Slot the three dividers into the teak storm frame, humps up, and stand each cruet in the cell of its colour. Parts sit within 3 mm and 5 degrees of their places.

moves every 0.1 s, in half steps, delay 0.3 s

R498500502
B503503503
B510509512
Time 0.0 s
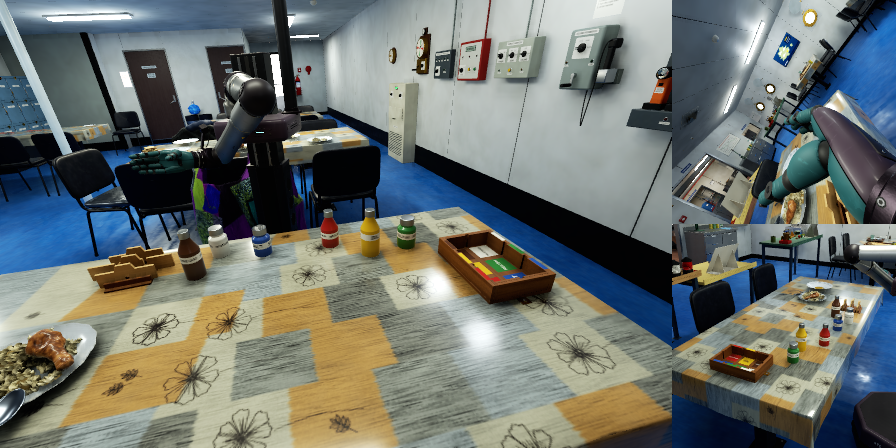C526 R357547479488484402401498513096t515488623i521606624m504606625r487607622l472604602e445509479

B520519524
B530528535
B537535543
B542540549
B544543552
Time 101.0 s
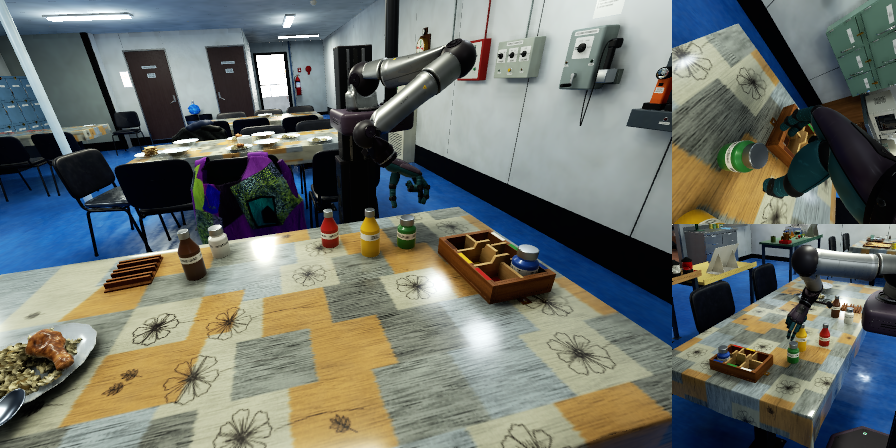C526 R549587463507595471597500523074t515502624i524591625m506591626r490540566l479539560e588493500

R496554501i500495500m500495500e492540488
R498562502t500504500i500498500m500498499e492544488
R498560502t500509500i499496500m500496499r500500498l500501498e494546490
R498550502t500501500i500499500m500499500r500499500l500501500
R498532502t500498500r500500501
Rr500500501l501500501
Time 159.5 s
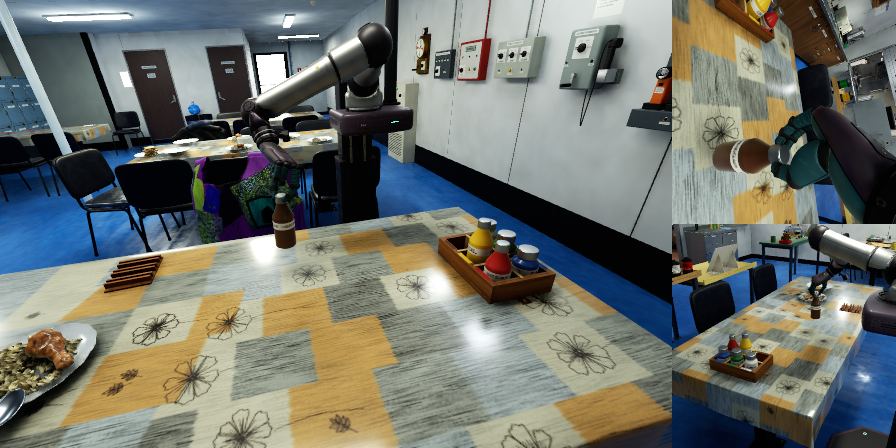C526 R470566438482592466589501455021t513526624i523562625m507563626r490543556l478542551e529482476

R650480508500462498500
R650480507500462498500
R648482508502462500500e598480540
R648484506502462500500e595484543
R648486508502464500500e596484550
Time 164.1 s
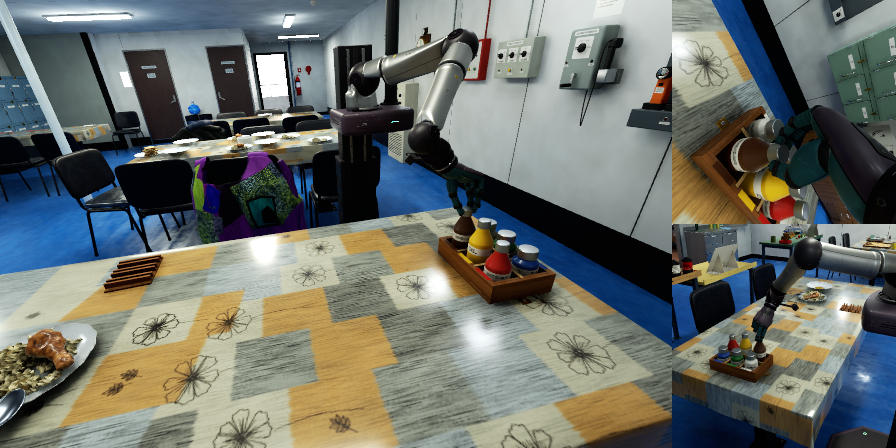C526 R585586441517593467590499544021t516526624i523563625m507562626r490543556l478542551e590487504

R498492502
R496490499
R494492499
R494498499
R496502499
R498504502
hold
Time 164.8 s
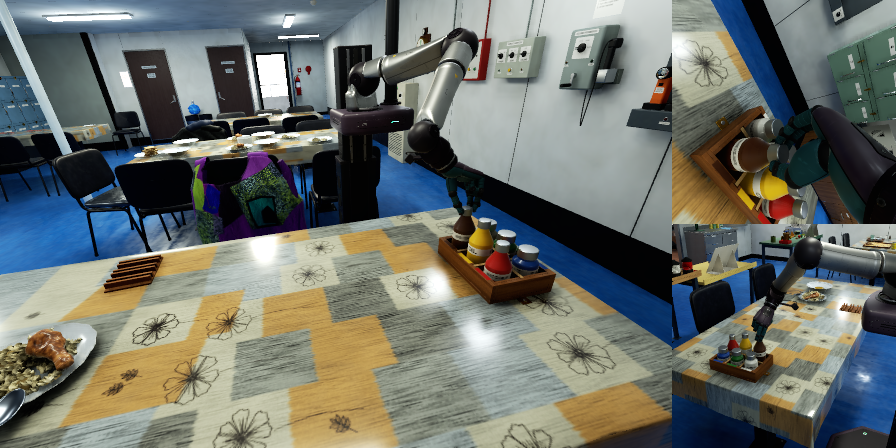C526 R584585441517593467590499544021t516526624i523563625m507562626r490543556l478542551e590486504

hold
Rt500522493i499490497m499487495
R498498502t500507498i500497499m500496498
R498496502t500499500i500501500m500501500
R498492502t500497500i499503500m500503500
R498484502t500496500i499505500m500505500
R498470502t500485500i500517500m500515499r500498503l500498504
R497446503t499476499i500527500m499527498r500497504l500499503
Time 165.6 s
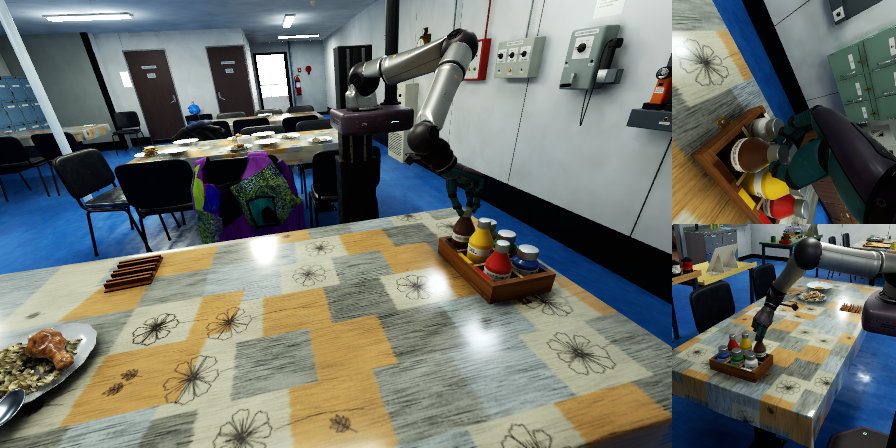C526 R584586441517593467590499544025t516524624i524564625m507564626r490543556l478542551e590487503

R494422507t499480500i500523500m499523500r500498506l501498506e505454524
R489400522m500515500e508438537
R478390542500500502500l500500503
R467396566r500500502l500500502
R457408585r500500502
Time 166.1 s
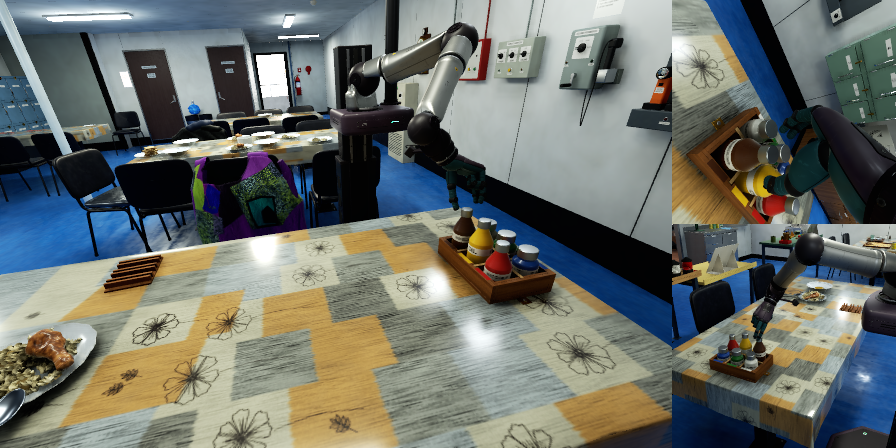C526 R584575442517593467590500544078t515500624i523593625m506592626r490540562l479539557e590479507

R452430596r500500502
R452450598r500500502l501500501e503448550
R459470585e504466538
R467484566e504480528
R479492540
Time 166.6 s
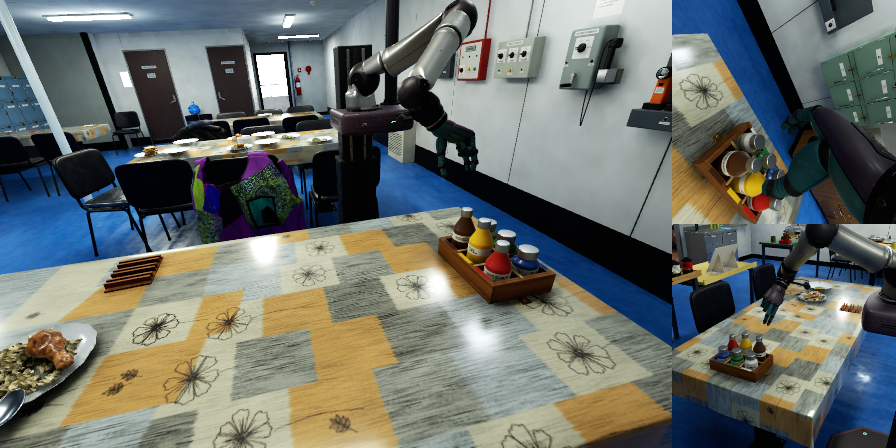C526 R576557457516593466590500544080t515499624i523594625m507594626r490540565l478539559e591464518

hold
hold
hold
hold
hold
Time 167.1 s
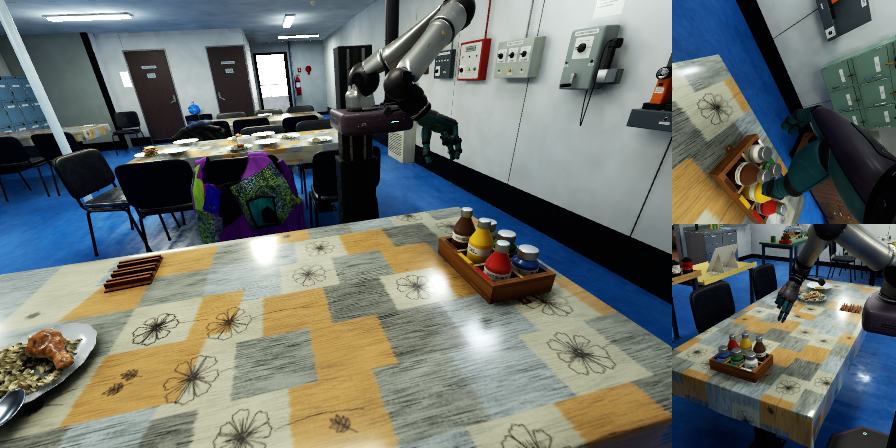C526 R572555465516593467590500544080t515499624i523594625m507594626r490540566l479539559e592462522

hold
hold
hold
hold
hold
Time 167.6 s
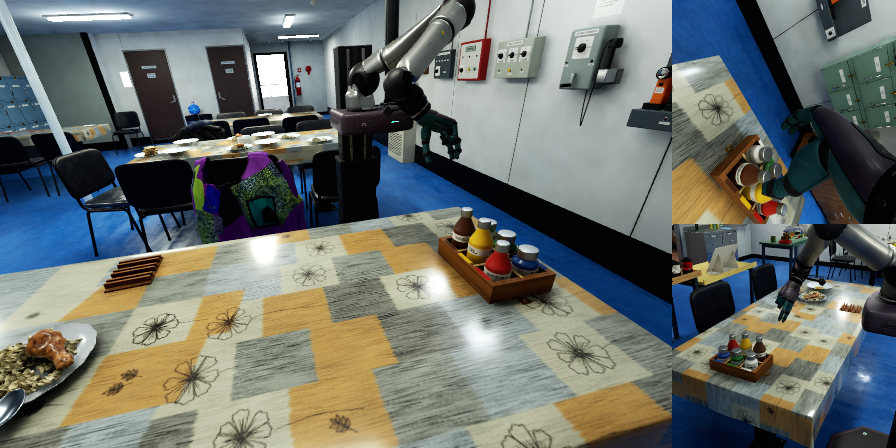C526 R572555466516593467590500544080t515499624i523594625m507594626r490540566l479539559e592462522

hold
hold
hold
hold
hold
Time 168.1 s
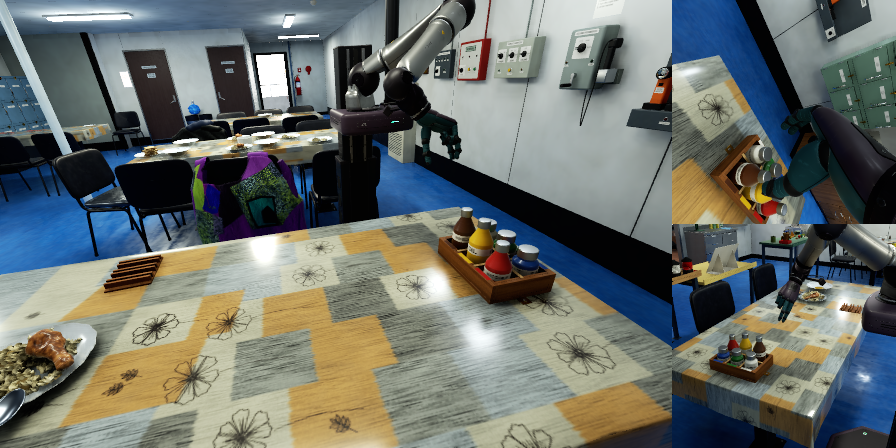C526 R572555466516593467590500544080t515499624i523594625m507594626r490540566l479539559e592462522

done
